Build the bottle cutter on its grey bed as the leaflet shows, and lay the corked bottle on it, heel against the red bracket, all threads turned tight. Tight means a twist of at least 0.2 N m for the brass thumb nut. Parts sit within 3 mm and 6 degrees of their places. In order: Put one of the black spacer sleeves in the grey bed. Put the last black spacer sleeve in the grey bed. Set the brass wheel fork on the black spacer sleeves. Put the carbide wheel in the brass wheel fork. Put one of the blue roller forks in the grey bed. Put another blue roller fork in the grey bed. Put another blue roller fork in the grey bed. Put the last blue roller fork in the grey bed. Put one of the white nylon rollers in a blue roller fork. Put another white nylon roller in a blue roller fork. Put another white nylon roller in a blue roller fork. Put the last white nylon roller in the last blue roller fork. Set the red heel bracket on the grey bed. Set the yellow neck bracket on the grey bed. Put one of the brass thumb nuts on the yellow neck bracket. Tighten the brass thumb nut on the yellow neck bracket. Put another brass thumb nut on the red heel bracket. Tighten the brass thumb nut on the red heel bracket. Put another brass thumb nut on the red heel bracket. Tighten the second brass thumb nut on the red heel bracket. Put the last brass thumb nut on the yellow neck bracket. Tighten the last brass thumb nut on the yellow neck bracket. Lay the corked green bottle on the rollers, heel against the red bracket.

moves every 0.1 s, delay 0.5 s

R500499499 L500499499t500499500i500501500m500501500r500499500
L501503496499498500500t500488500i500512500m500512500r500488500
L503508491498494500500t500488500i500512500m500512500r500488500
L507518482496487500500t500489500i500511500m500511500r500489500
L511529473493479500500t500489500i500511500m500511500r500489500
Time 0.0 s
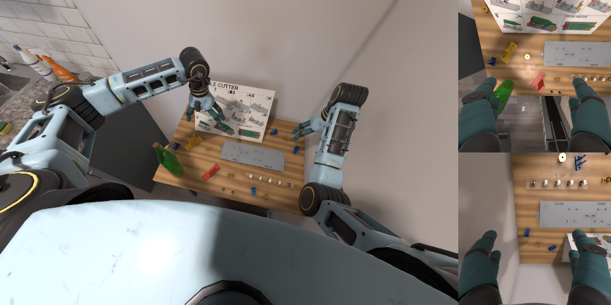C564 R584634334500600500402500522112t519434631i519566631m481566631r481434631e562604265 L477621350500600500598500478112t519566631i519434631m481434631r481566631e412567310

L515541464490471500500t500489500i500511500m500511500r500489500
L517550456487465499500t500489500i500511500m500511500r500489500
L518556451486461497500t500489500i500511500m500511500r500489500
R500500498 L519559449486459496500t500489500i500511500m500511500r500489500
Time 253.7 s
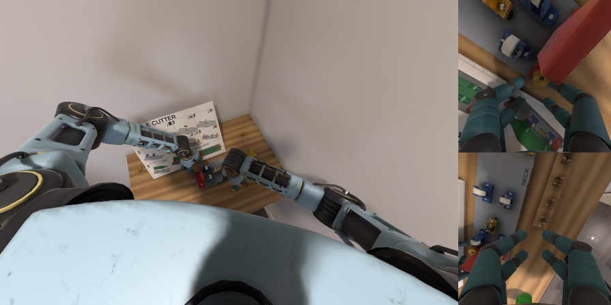C563 R505668300500600500568500427022t519481631i519519631m481519631r481481631e571605262 L452691327501600500448500415032t519525631i519477631m481478631r481523631e411575306

L520499511i500507499
L509499519i500503499
L497499521i500501500
L486499515
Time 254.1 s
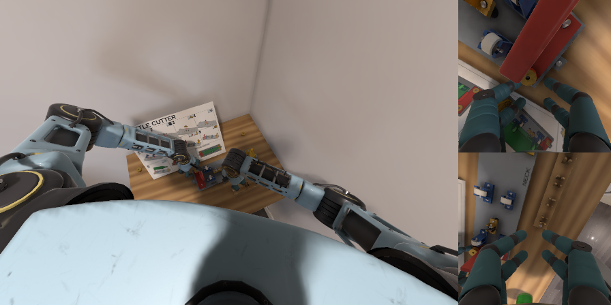C564 R505668299500600500568500427022t519481631i519519631m481519631r481481631e572605261 L451691321500600501448501415034t519522631i519472632m481478631r481523631e408575304

L478499509i500499500
L476500499t499491499
L479500489t500491498
L492500481t500496499
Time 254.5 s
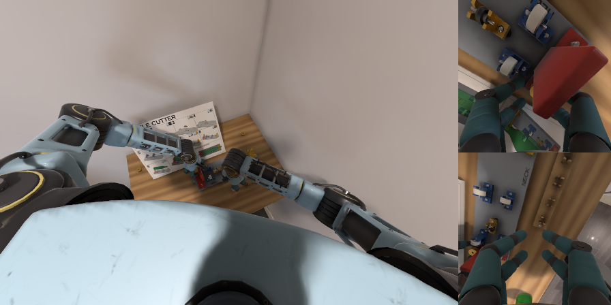C563 R505668300500600500568500426022t519481631i519519631m481519631r481481631e571605262 L457691324500600500448500415030t518523631i519477631m481478631r481523631e412576306

L505499478t501500500
L517499482t500502500
L523499488
L524499499t500501500i500506499
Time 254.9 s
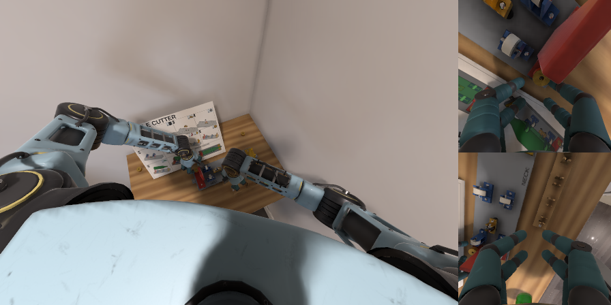C563 R505668300500600500568500427022t519481631i519519631m481519631r481481631e571605262 L452691327501600500447500415032t518525631i519477631m481478631r481523631e410575306

L520499511i500507499
L509499520t500500501e514500509
L497499521i500501500
L486499515
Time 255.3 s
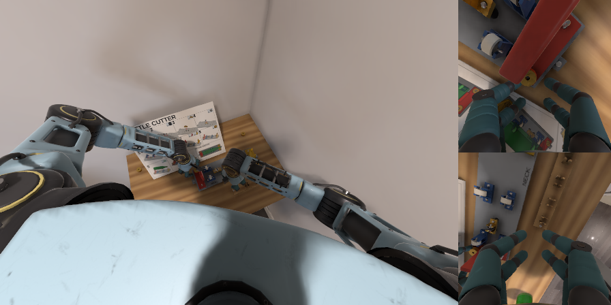C564 R505668299500600500568500427022t519481631i519519631m481519631r481481631e572605261 L451691321500600501448501415034t519522631i519472632m481478631r481523631e408575304

L478499509t499496499i500499500
L476500500t499491498
L479500490t499490498
L492500481t500495499
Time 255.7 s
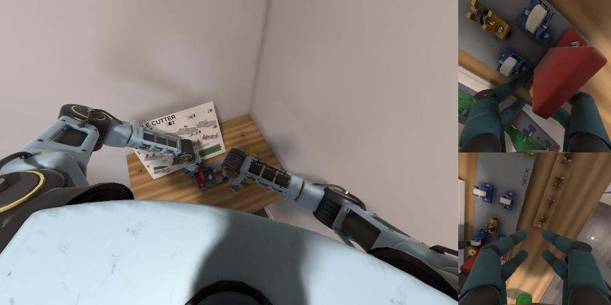C563 R505668300500600500568500427022t519481631i519519631m481519631r481481631e571605262 L457691324500600500448500415030t519523631i519477631m481478631r481523631e412577306

L505499478t500501500
L517499481
L523499488
L523500499i500505499
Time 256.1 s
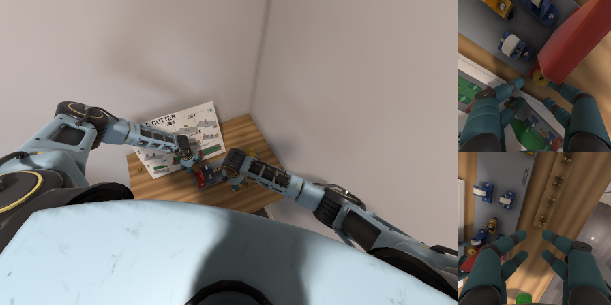C563 R505668300500600500568500427022t519481631i519519631m481519631r481481631e571605262 L452691327500600500448500415032t519525631i519477631m481478631r481523631e411575306

L519499511i500507499
L508499519i500503499
L498499521i500501500
L487499515
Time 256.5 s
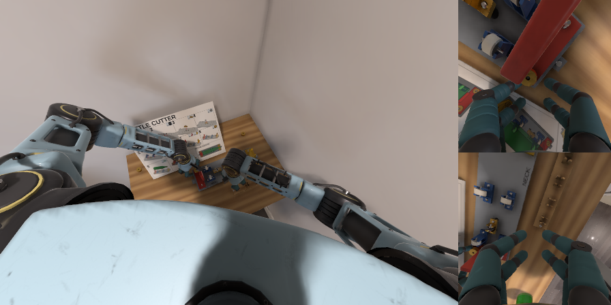C564 R505668299500600500568500427022t519481631i519519631m481519631r481481631e572605261 L451691321500600501448501415034t518522631i519472632m481478631r481523631e408575304

L479499509
L476500500t499492499
L479500490t499491499
L491500481
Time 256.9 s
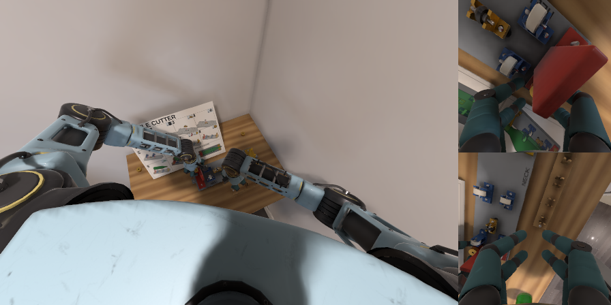C563 R505668300500600500568500426022t519481631i519519631m481519631r481481631e571605262 L457691324500600500448500415030t518523631i519477631m481478631r481523631e412576306

L505499478t500499500
L516499481t500501500
L522499487
L519500491t500501500
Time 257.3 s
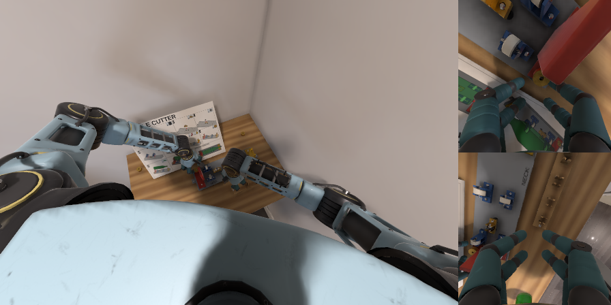C563 R505668300500600500568500427022t519481631i519519631m481519631r481481631e571605262 L452691327501600500447500415032t519526631i519477631m481478631r481523631e410575306

Li500507499
hold
L501499499i500501500
hold
